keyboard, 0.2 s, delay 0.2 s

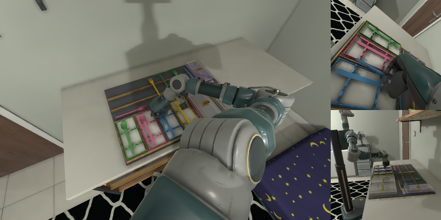R -30 601 378, 2 100 1, -96 2 -28, 0, tips 18 37 106, 19 54 108, 7 45 64, -10 42 58, -22 41 52. Base. Head -56 55. Camera 657, 0 82 57, 100 0 0

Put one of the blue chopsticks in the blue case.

> d2 f3 s3 q1
